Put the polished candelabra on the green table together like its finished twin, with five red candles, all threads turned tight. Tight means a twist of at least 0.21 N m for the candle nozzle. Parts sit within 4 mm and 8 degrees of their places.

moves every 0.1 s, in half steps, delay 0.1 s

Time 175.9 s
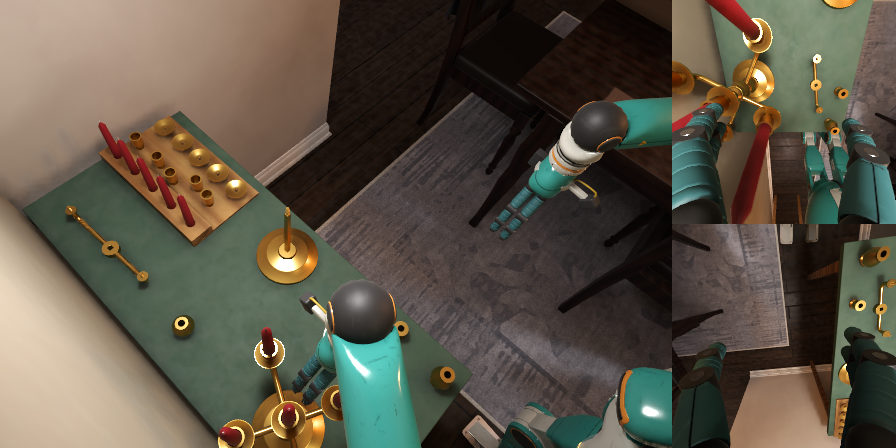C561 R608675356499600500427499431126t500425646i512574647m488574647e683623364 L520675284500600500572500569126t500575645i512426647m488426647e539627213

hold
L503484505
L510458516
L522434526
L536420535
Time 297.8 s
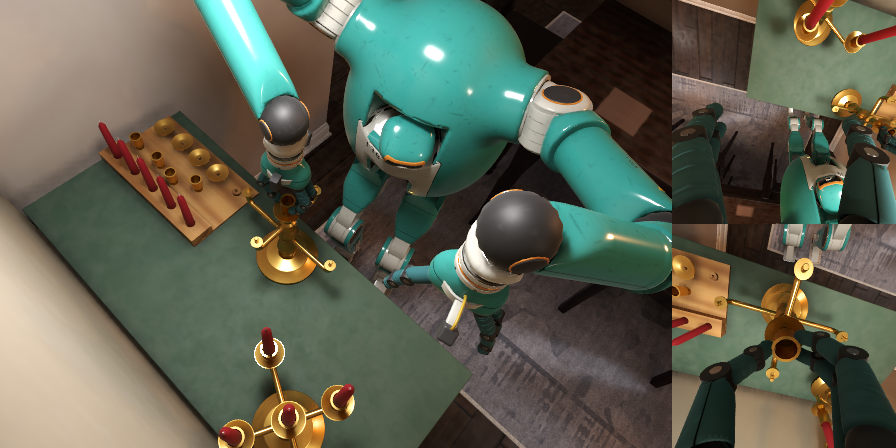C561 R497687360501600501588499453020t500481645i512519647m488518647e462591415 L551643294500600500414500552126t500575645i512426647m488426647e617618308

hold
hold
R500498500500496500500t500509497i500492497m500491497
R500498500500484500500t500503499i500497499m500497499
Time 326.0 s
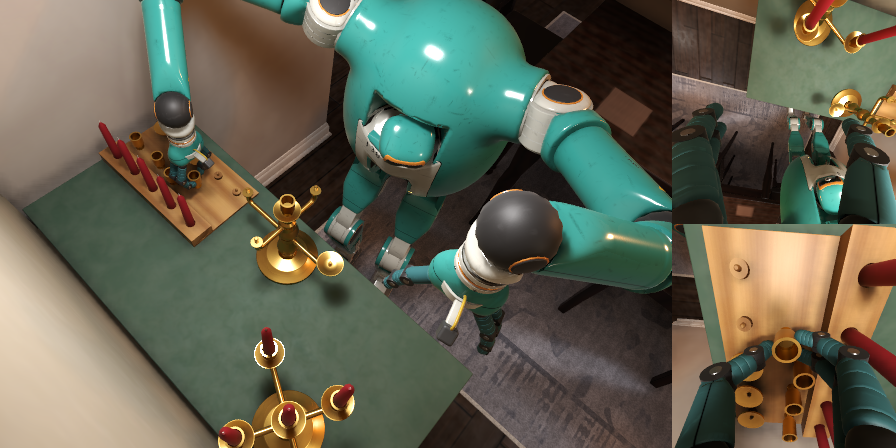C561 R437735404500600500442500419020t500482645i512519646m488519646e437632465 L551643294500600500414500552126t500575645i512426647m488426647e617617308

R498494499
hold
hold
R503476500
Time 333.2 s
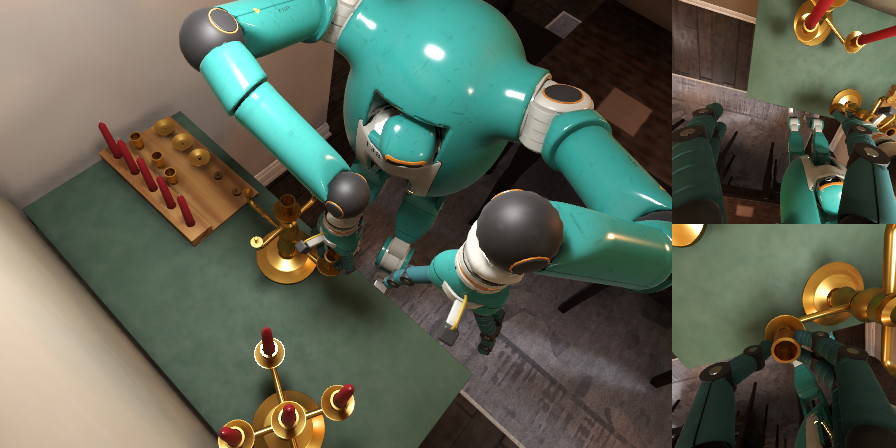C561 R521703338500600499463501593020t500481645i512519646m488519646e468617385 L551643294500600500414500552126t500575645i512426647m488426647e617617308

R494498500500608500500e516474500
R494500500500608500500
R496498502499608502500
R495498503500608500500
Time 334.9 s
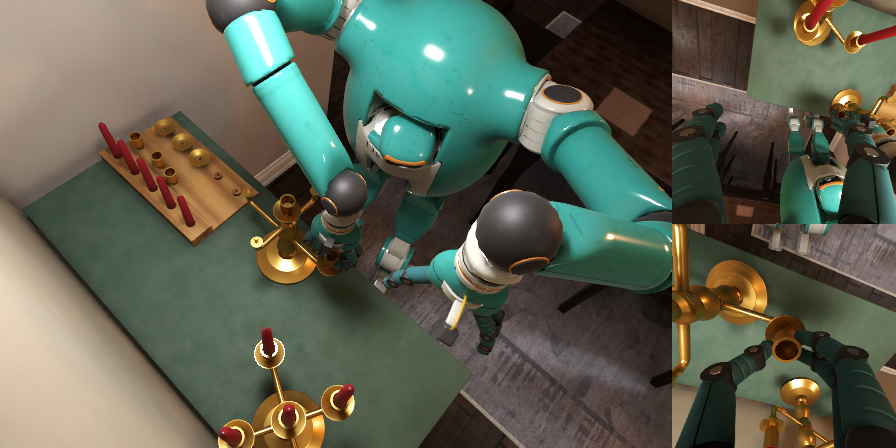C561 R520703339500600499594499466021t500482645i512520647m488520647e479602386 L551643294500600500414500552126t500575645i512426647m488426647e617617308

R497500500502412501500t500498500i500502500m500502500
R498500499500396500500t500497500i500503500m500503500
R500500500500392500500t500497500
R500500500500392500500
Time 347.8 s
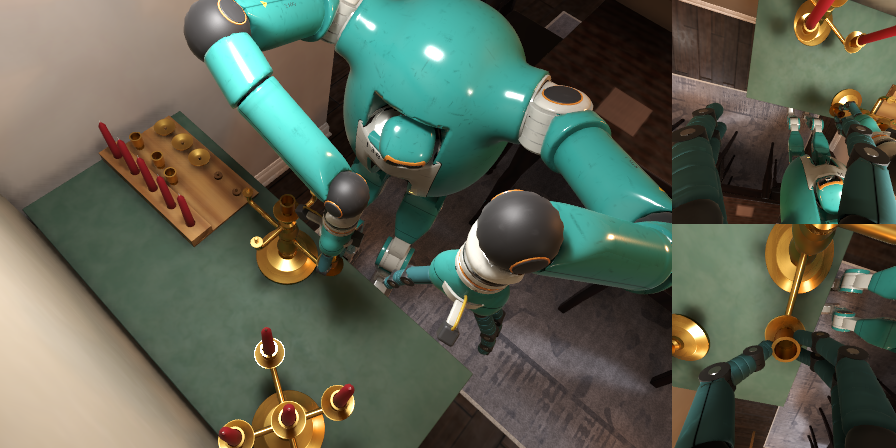C561 R520703338500600499560501580020t500481645i512518646m488519647e471612385 L551643294500600500414500552126t500575645i512426647m488426647e617618308

R495498503500606500500e522470502
R497498503500606500500
R497498503500608500500
R497498503500608500500
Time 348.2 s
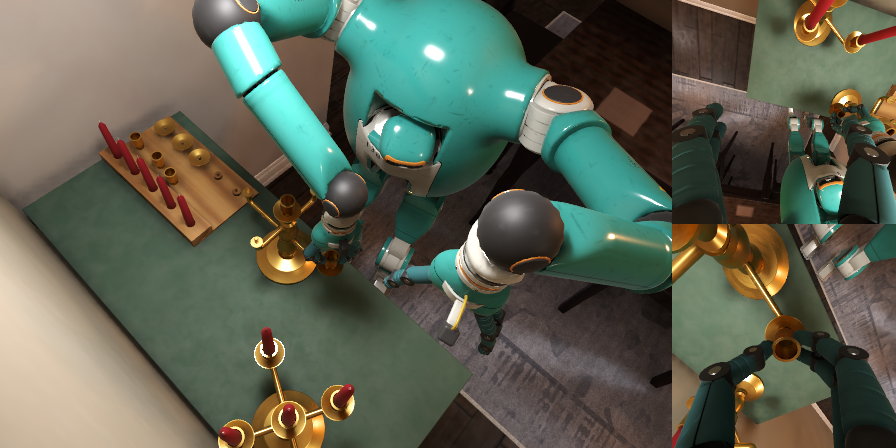C561 R520703339500600499599500512020t500482645i512519646m488519647e475606386 L551643294500600500414500552126t500575645i512426647m488426647e617617308

R497498503500600500500
R497498503500562500500
R499498502500522500500
R499498502
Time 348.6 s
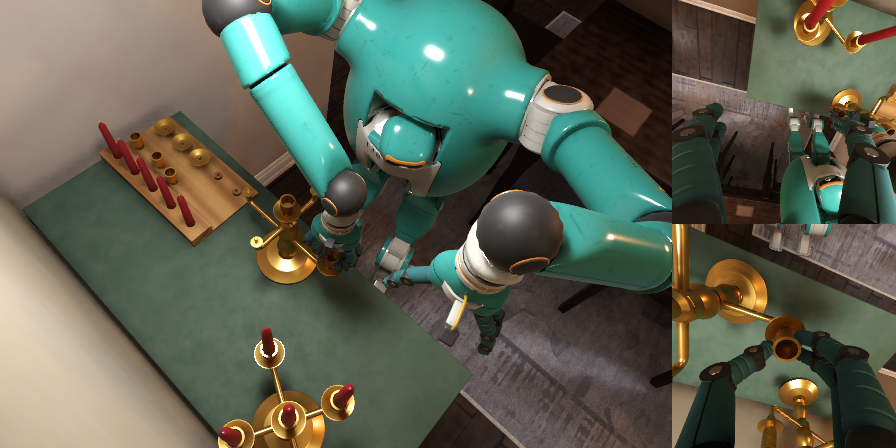C561 R520703339500600499593499464020t500482645i512519646m488519647e478603386 L551643294500600500414500552126t500575645i512426647m488426647e617617308

hold
Rt500509497i500493498m500491497
R499498502502496501500t500503499i500498499m500497499
R499498502502484501500t500499500i500501500m500501500
R499498502500448500500t500498500i500502500m500502500
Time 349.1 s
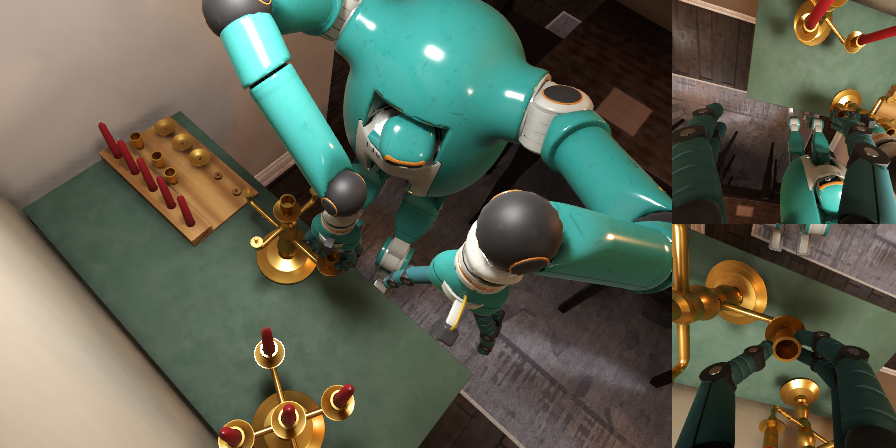C561 R520703339500600500594500466022t500481645i512520647m488520647e478603386 L551643294500600500414500552126t500575645i512426647m488426647e617617308

R500500500500412500500t500497500i500503500m500503500
R500500500500394500500
R498500499500392500500t500498500i500501500
R500500497500392500500i500499500m500501500
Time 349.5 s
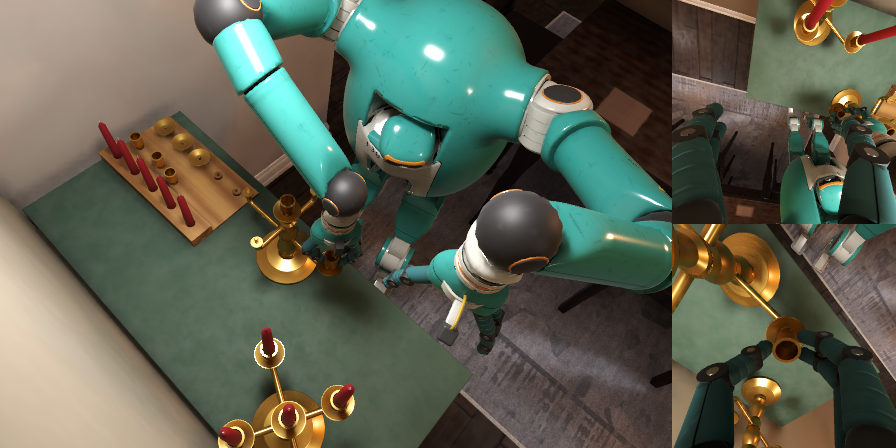C561 R520703339500600499595500531028t500478645i512523647m488523647e473609386 L551643294500600500414500552126t500575645i512426647m488426647e617617308

R503500497500390500500
R503500497500390500500e490520497
R501500498500392500500t500499500
R503500500500392500500i500501500m500500499
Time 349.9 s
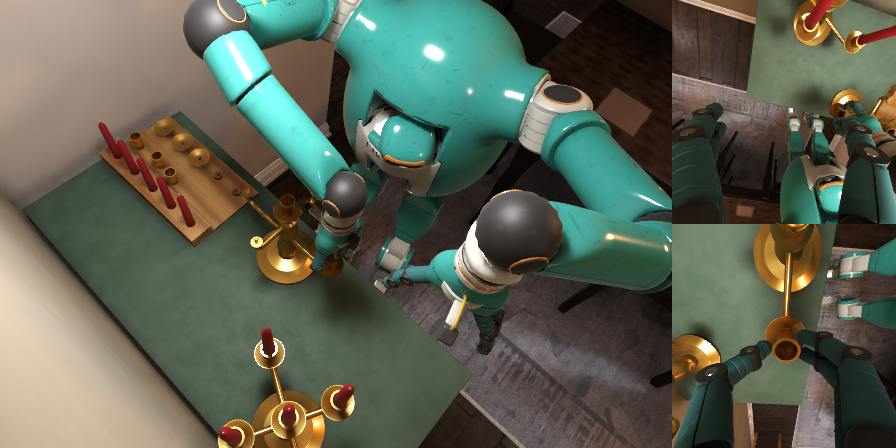C561 R520703338500600499542501591028t500478645i512522647m488524647e470614385 L551643294500600500414500552126t500575645i512426647m488426647e617617308

R502500501502392501500t500499500
R502500501500392500500t500499500
R503500500500392500500e493516499
R503502500500390500500
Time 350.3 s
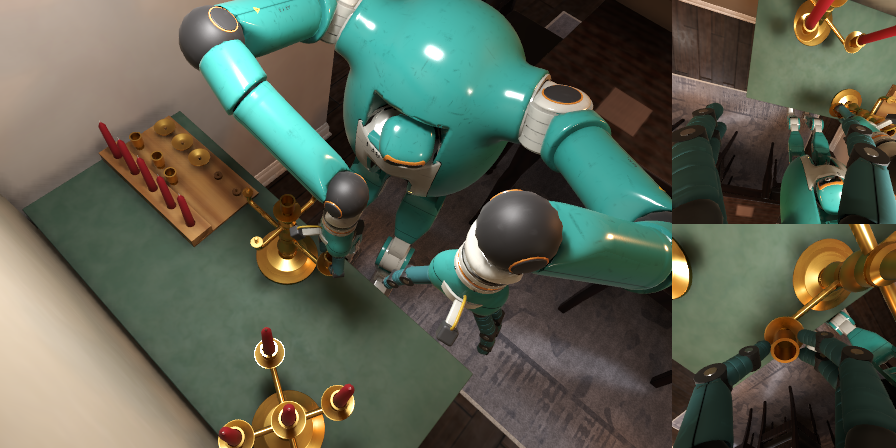C561 R520703338500600499463501593030t500476645i512523647m488523646e467619385 L551643294500600500414500552126t500575645i512426647m488426647e617617308

R503500500500390500500
R500502503500392500500
R502500501500392500500e496510499
R502500501502392501500
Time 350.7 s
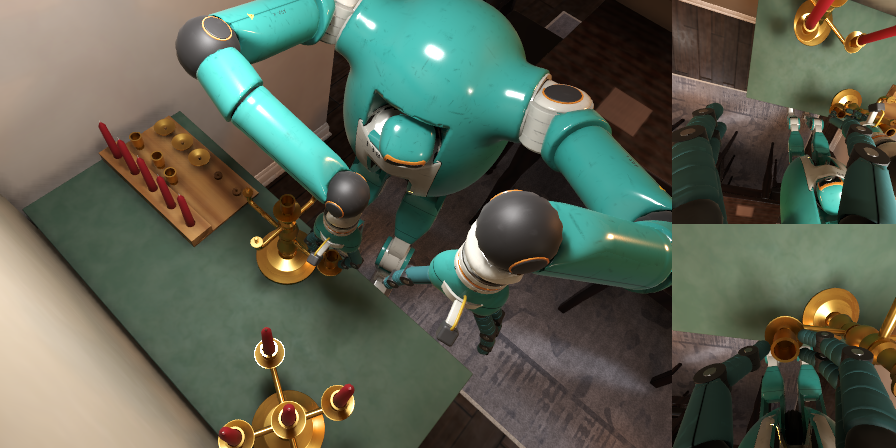C561 R521703339500600499407500536030t500476645i512523647m488523646e466622385 L551643294500600500414500552126t500575645i512426647m488426647e617617308

R502498501500398500500
R499500502500436500500
hold
R500500500
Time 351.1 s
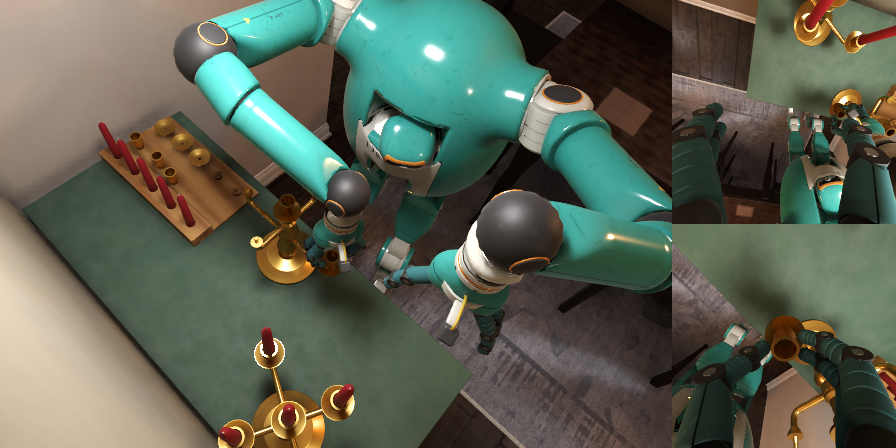C561 R521703339500600499402500478030t500476645i512523647m488523646e465624385 L551643294500600500414500552126t500575645i512426647m488426647e617617308

R501500498500500500500
hold
R500500500t500504500i500496500m500496500
R500500500500502500500i500495500
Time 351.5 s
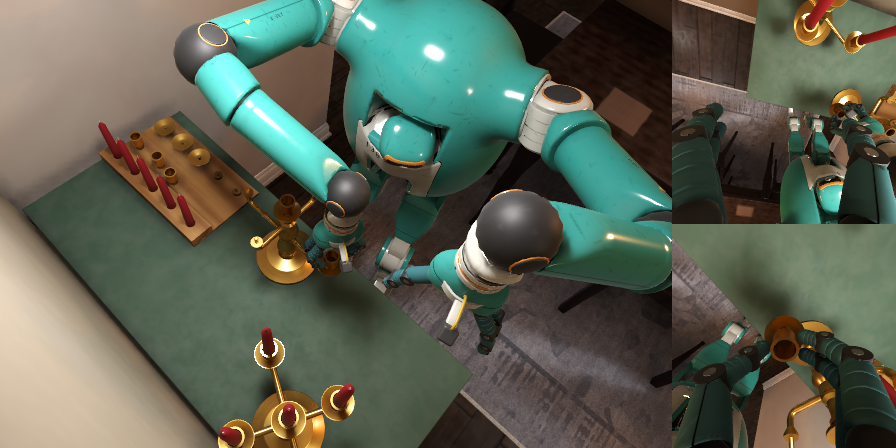C561 R521703339500600499402500478030t500476645i512523647m488523646e465624385 L551643294500600500414500552126t500575645i512426647m488426647e617617308

Rt500504500i500495500m500496500
R500500500500506500500t500499500i500495500m500496500
R500500500500516500500i500498500m500496500
R500500500500548500500i500500499m500499500
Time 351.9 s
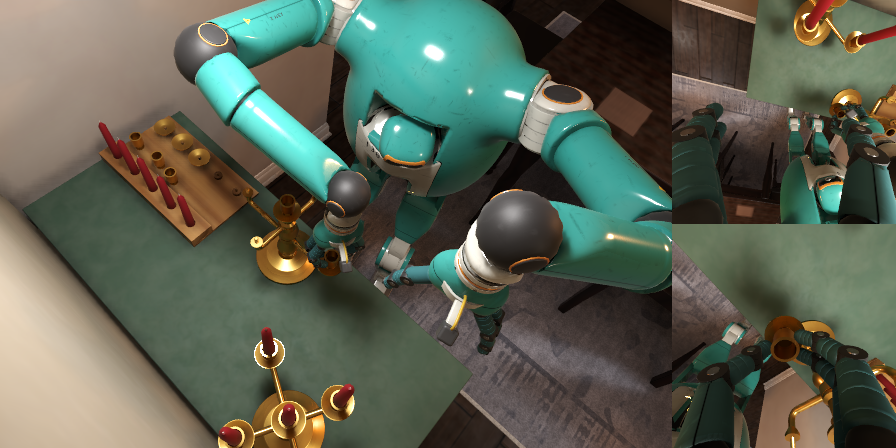C561 R521703339500600499402500482024t500478645i512518647m488519647e465624385 L551643294500600500414500552126t500575645i512426647m488426647e617617308

R502500501500580500500t500506499i500496499m500497499
R502500501500596500500t500511497i500493498m500494498e507482501
R502500501498598499500t500514495i500489496m500491496
R500500500500598500500
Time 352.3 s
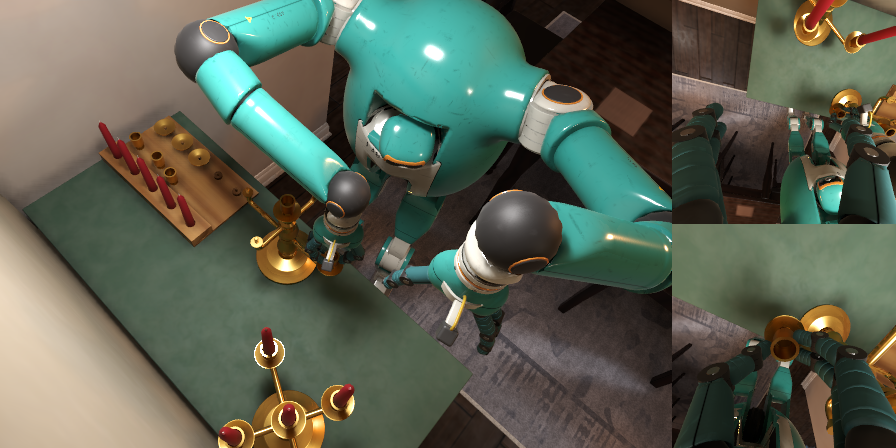C561 R521703339500600499408500540021t500480645i512518647m488518646e466621385 L551643294500600500414500552126t500575645i512426647m488426647e617617308

R500498500500598500500i500488496m500491497
R502498501500598500500t500512496i500489497e510478501
R502498501500598500500
R502498501500598500500
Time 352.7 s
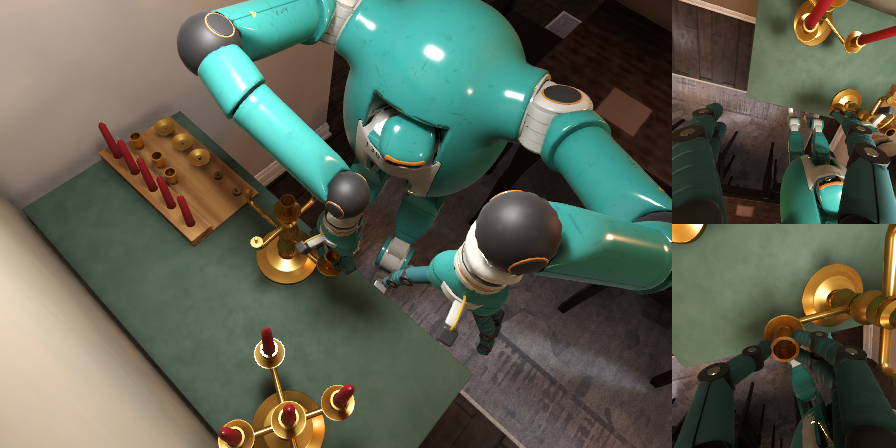C561 R521703339500600499459500591020t500480645i512517646m488517646e468618385 L551644294500600500414500552126t500575645i512426647m488426647e617618308

R500498500499598502500
R502498501500598500500
R502498501498598499500e513476503
R500498500498598499500
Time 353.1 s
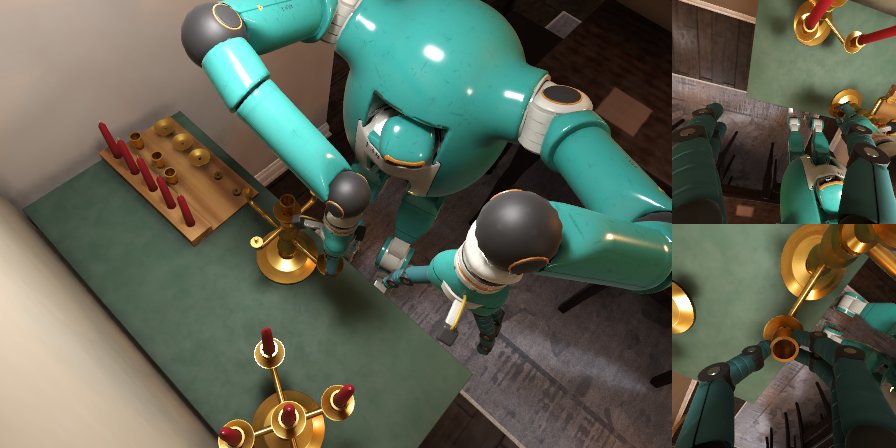C561 R521703339500600500531500595020t500480645i512517647m488517646e470614385 L551643294500600500414500552126t500575645i512426647m488426647e617617308

R500498500500592500500
R500498500500558500500
hold
hold
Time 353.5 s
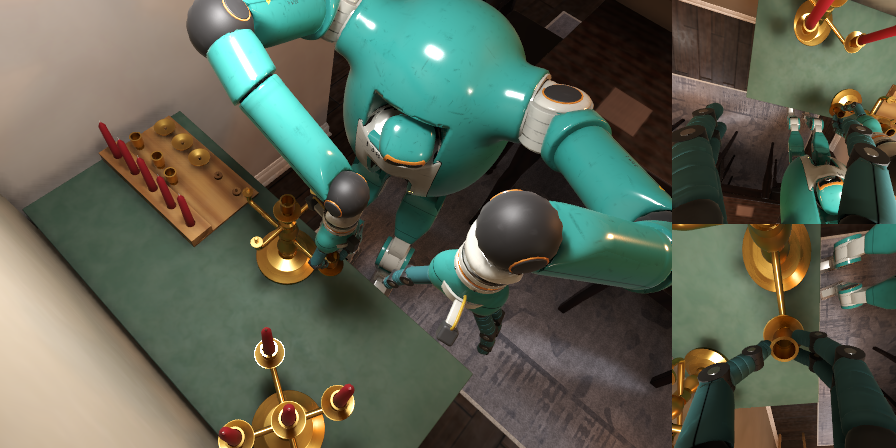C561 R521703339500600499575500566020t500480645i512517647m488517646e472611385 L551643294500600500414500552126t500575645i512426647m488426647e617617308

hold
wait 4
Rt500522490i500484493m500486495
R502496501500502500500t500532483i500476488m500478490
R502496501500506500500t500532482i500475488m500477490
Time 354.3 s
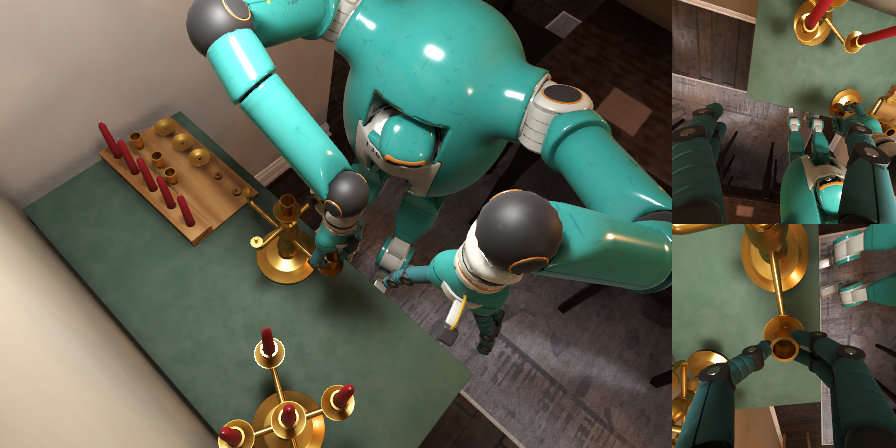C561 R521703339500600499575500566019t500480645i512516646m488516646e472611385 L551643294500600500414500552126t500575645i512426647m488426647e617617308

R502496501500508500500t500530485i500477490m500480492
R502496501500516500500t500532482i500475488m500477490
R502496501500526500500
R502496501500530500500
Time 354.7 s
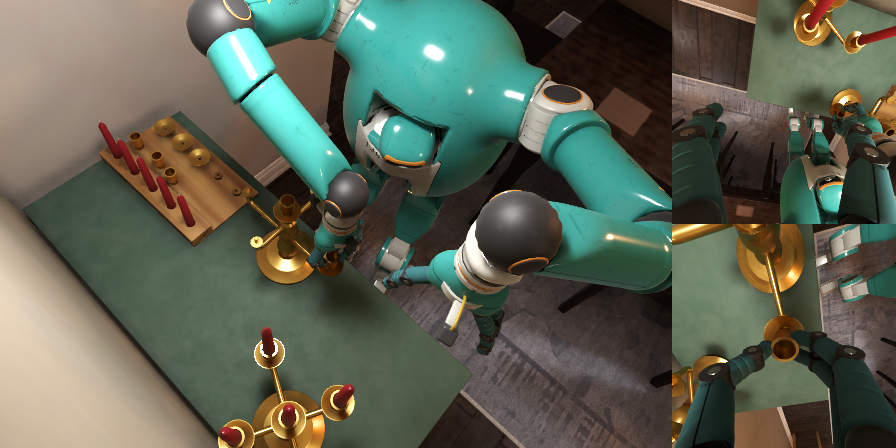C561 R521703339500600500583500556018t500481645i512516646m488516646e472611385 L551643294500600500414500552126t500575645i512426647m488426647e617617308

R503496500500532500500
R503496500499534502500
R500496500499534502500
R500496500500532500500
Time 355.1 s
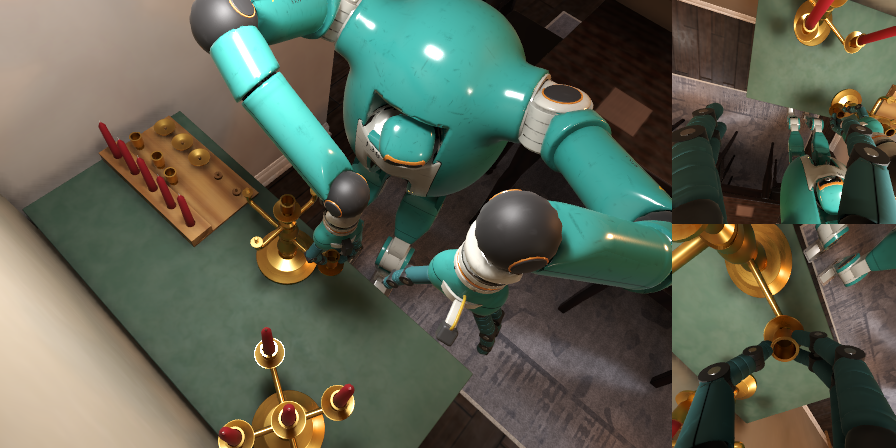C561 R521703339500600499594500534018t500481645i512516646m488516646e474609385 L551643294500600500414500552126t500575645i512426647m488426647e617617308

R500496500500532500500
R500496500500534500500
R500496500500534500500e512484502
R500496500499534502500
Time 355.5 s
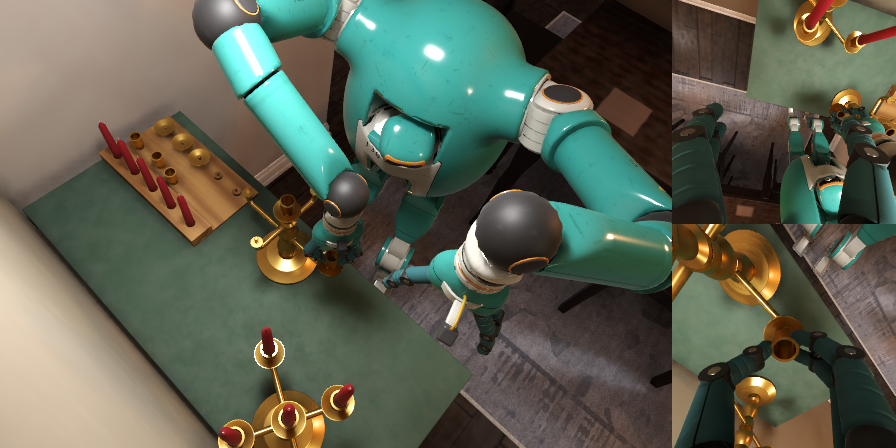C561 R521703339500600500600500509018t500481645i512516646m488516646e475607385 L551643294500600500414500552126t500575645i512426647m488426647e617617308

R500496500499532502500
R500496500500532500500
R500496500500532500500
R500496500500534500500
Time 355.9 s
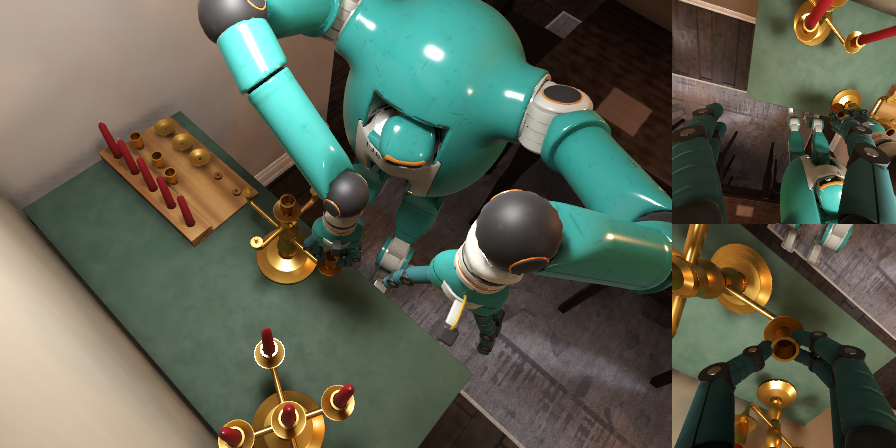C561 R521703339500600500599500485018t500481645i512516646m488516646e477605385 L551643294500600500414500552126t500575645i512426647m488426647e617617308

R500496500500534500500
R500496500499534502500
R500496500499532502500
R500496500500526500500
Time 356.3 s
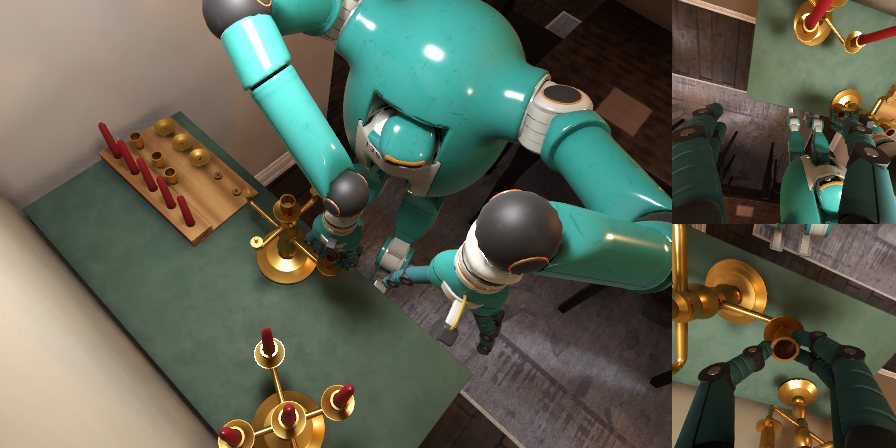C561 R521703339500600499592500461018t500481645i512516646m488516646e479603386 L551643294500600500414500552126t500575645i512426647m488426647e617617308

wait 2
Rt500525489i500480492m500482493
Rt500509497i500493498m500494498
Rt500499500i500501500m500501500
Rt500498500i500502500m500502500
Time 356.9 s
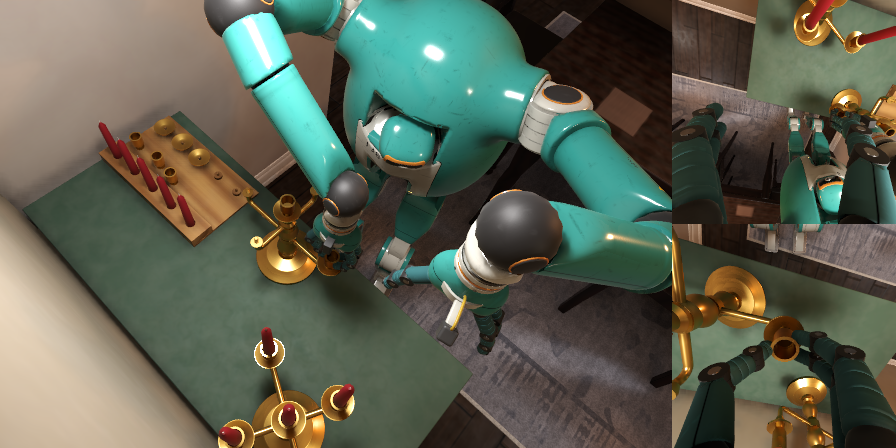C561 R521703339500600499590499456019t500480645i512517647m488517646e479603386 L551643294500600500414500552126t500575645i512426647m488426647e617617308

Rt500497500i500503500m500503500
hold
R500500500t500499499
Rt500501500
R500500500500492500500t500501500i500503500m500502500
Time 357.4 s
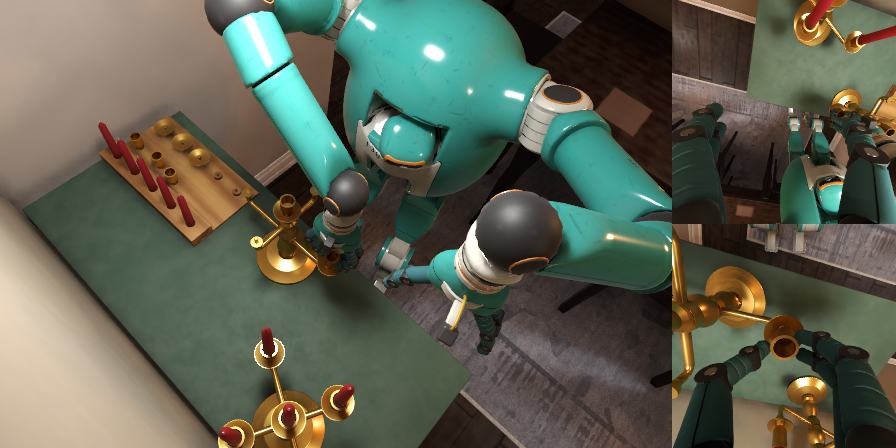C561 R521703339500600499590499456026t500477645i512520647m488520647e479603386 L551643294500600500414500552126t500575645i512426647m488426647e617617308

R500500500500454500500t500500501
R502500501500414500500t500499500
R500502500502394501500m500501500
R500502500502390501500
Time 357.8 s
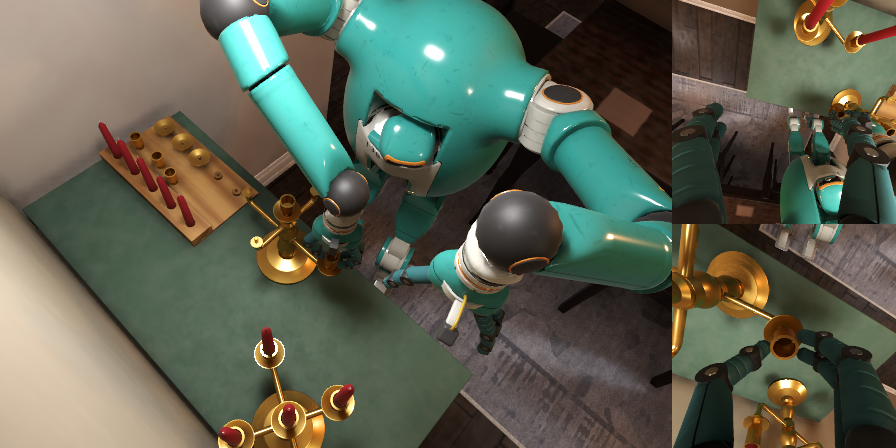C561 R521703339500600499600500498029t500477645i512523647m488522647e475607385 L551643294500600500414500552126t500575645i512426647m488426647e617617308

R500500500500390500500
R502500501500390500500
R502500501500390500500
R500500500500398500500e488520498
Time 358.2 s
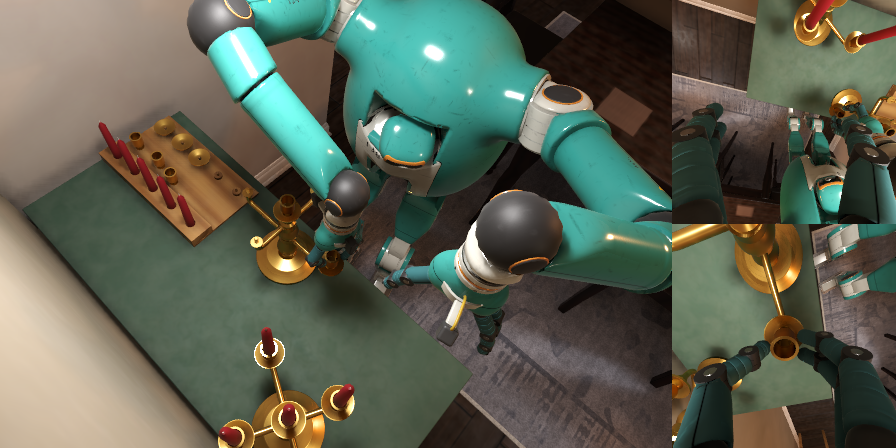C561 R521703339500600499569501573029t500476645i512523647m488523647e471613385 L551643294500600500414500552126t500575645i512426647m488426647e617617308

R500500500500436500500
hold
hold
hold
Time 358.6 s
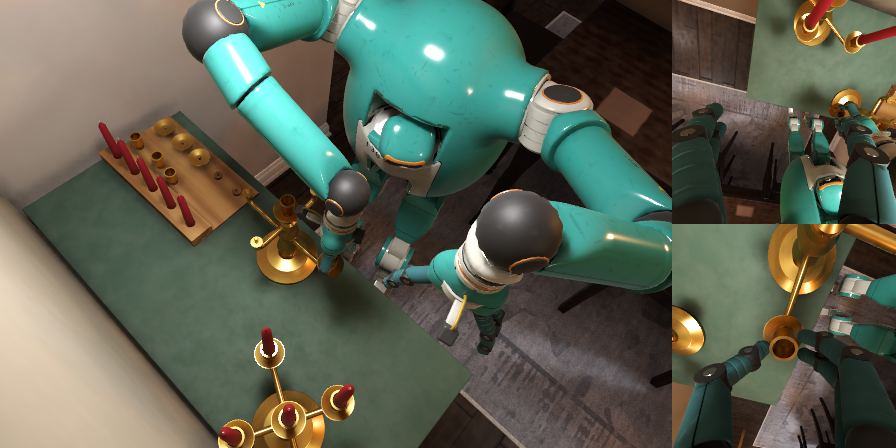C561 R521703339500600499536501593029t500476645i512523647m488523647e470614385 L551643294500600500414500552126t500575645i512426647m488426647e617617308

hold
R501500498500500500500
hold
R498500499
hold
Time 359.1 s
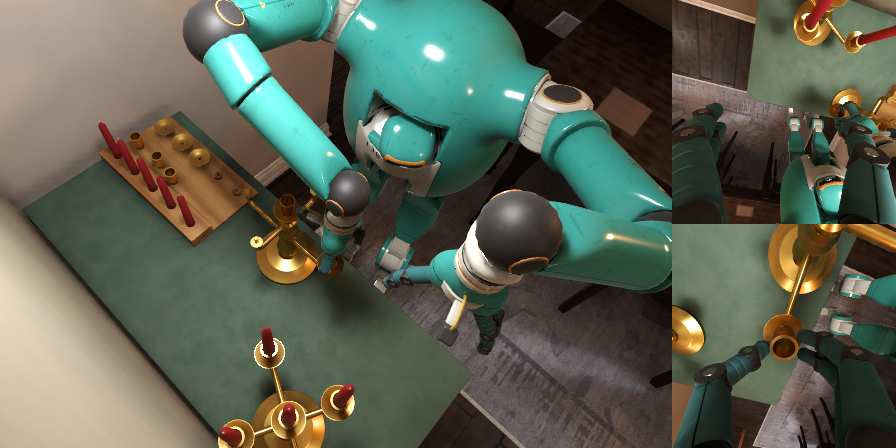C561 R521703339500600499536501593029t500476645i512523647m488523647e470614385 L551643294500600500414500552126t500575645i512426647m488426647e617617308

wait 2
Rt500504500i500494500m500495500
hold
Rt500504500i500494500m500495500
Rt500499500i500499500m500495500
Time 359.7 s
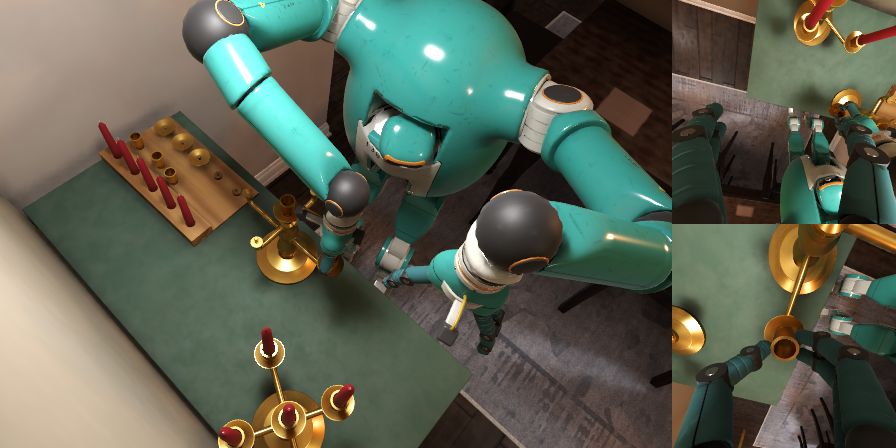C561 R521703339500600499536501593023t500479645i512519647m488519647e470614385 L551643294500600500414500552126t500575645i512426647m488426647e617617308

Rt500506498i500494498m500495498
Rt500519493i500485494m500487495
Rt500529486i500477490m500479491
R500500500t500523489i500482492m500483493
R502500501500508500500t500523490i500481493m500482493
R502500501500520500500i500480492
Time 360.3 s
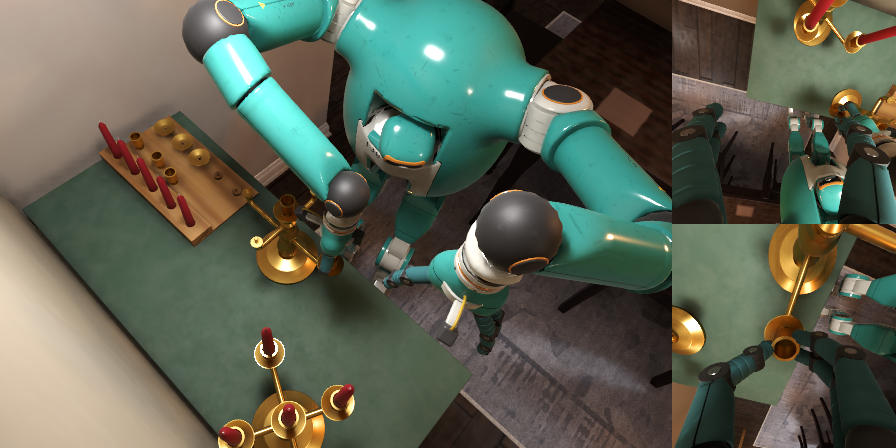C561 R521703339500600499539501592019t500481645i512517646m488517646e470614385 L551643294500600500414500552126t500575645i512426647m488426647e617617308

R500500500500530500500t500524489m500481492
R500500500500534500500t500527487i500478491m500479491
R502500501500534500500t500530484i500476489m500476489
R502500501500534500500t500531483i500475489m500475489
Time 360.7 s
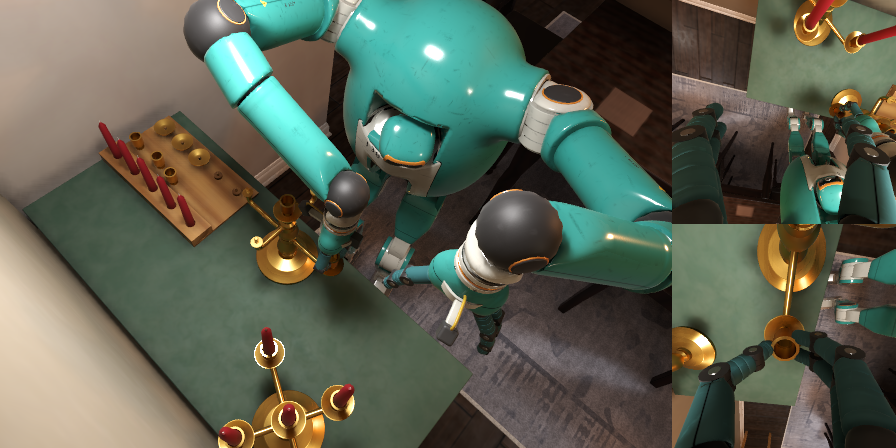C561 R521703339500600499559501581018t500481645i512516646m488517646e471613385 L551643294500600500414500552126t500575645i512426647m488426647e617617308

R500500500500528500500
R500500500500494500500
hold
hold
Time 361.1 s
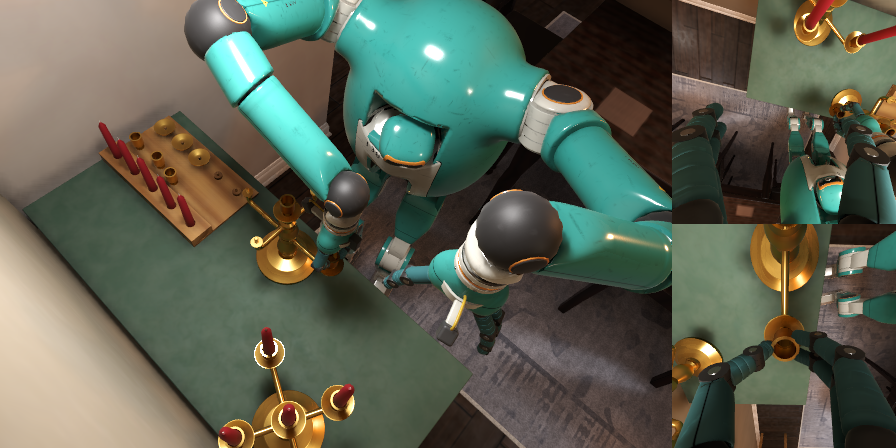C561 R521703339500600499561500579018t500481645i512516646m488517646e471613385 L551643294500600500414500552126t500575645i512426647m488426647e617617308

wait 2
Rt500524488i500481492m500481492
Rt500509497i500493498m500493498
Rt500499500i500501500m500501500
Rt500498500i500502500m500502500
Rt500497500i500503500m500503500
Rt500497500i500504500m500504500
Rt500488500i500514500m500513500
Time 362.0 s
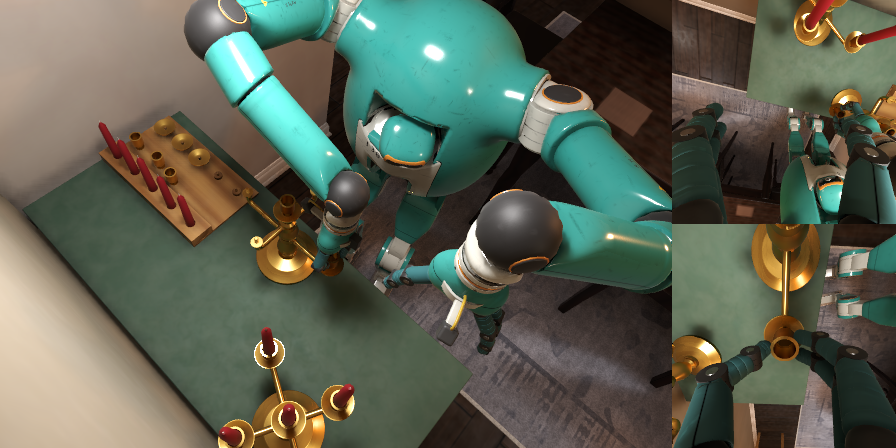C561 R521703339500600499561501579025t500477645i512520647m488520647e471613385 L551643294500600500414500552126t500575645i512426647m488426647e617617308

Rt500481500i500521500m500520500
Rm500517500
Rt500491500
hold
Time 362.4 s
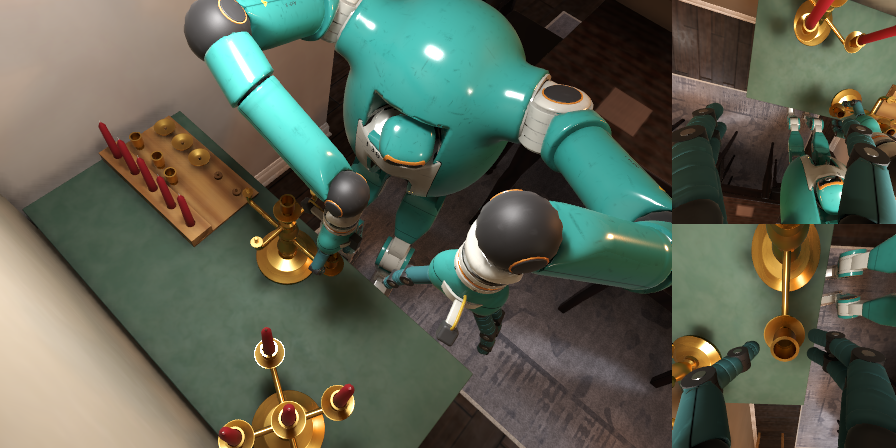C561 R521703339500600499561501579058t500461645i512537647m488536647e471613385 L551643294500600500414500552126t500575645i512426647m488426647e617617308

Rm500502500
R500496500
R500474500
R499450502
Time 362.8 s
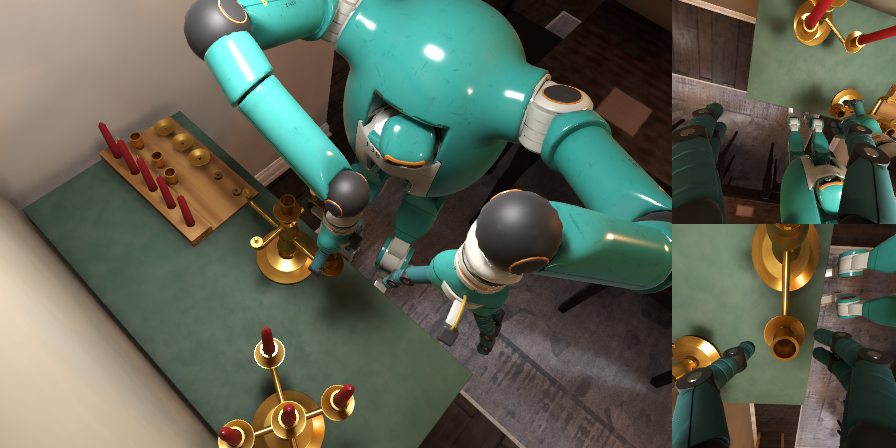C561 R521701339500600499561501579065t500458645i512541647m488541647e471612386 L551643294500600500414500552126t500575645i512426647m488426647e617617308

R491428508
R480420517
R462428536
R444450552503498500500
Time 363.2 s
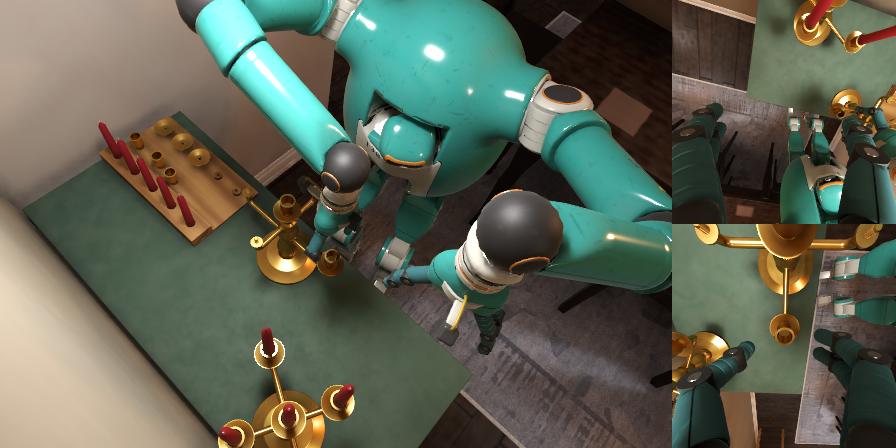C561 R516685343500600499561501579065t500458645i512541647m488541647e466604395 L551643294500600500414500552126t500575645i512426647m488426647e617617308

R430476564503496500500
R425500570501494498500e440498581
R424518572501492498500e443506580
R428530570503492500500
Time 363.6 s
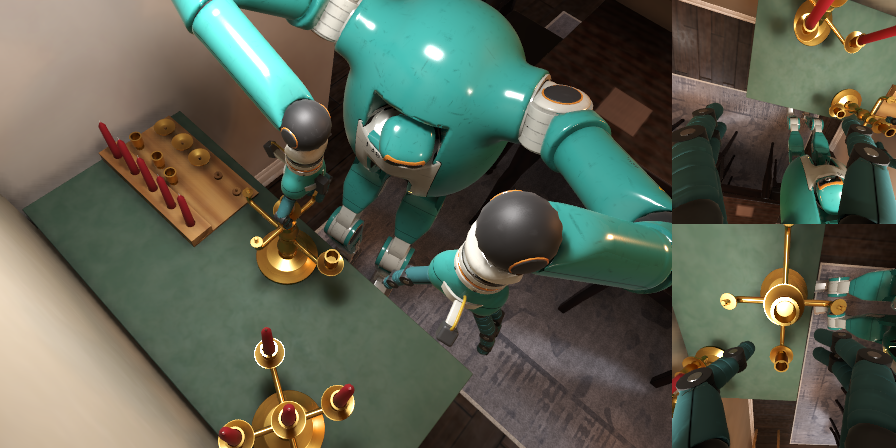C561 R500684358501600500558500582065t500458645i512541647m488541647e453603413 L551643294500600500414500552126t500575645i512426647m488426647e617618308

R431538570503492500500
R432546568503492500500
R434550567500490500500
R436554567500490500500
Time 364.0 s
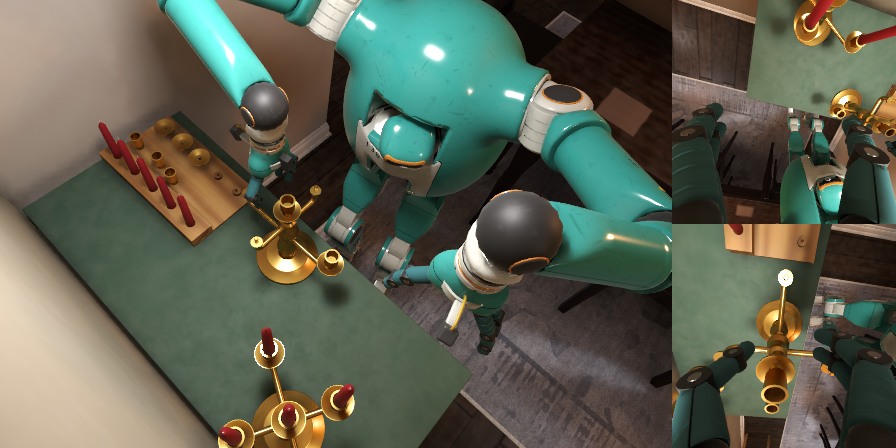C561 R485693373501600500552499585065t500458645i512541647m488541647e443610430 L551643294500600500414500552126t500575645i512426647m488426647e617617308

R439554566502490501500e477530574
R440556565502488501500e482526574
R440558565501488498500
R440558565501488498500
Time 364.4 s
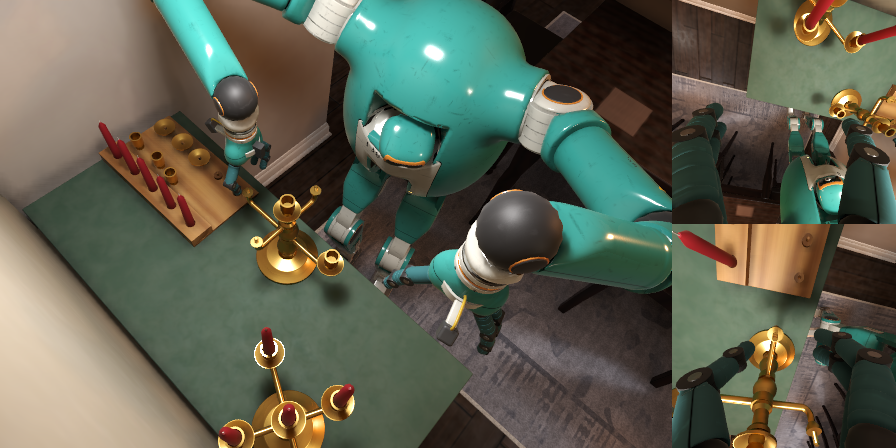C561 R471706387501600501545499589065t500458645i512541647m488541647e438617447 L551643294500600500414500552126t500575645i512426647m488426647e617617308

R442558566502488501500
R442556566502488501500
R441556568500490500500
R441554568500490500500
